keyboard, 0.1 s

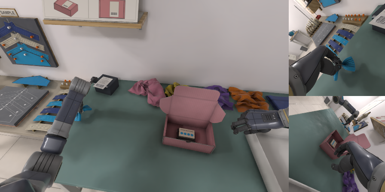R 395 496 334, -13 95 28, -98 -16 10, 31, tips 15 24 125, 24 70 125, 6 70 125, -10 41 65, -22 40 59. L -352 565 520, 0 100 1, 88 0 -48, 0, tips 15 -34 124, 24 -47 124, 6 -48 126, -10 -41 57, -21 -40 52. Base. Head 8 42. Camera 1421, 0 67 74, 100 0 0

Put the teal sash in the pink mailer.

R> x1 L> d11 r18 s3 e2 little 0 -1 -1
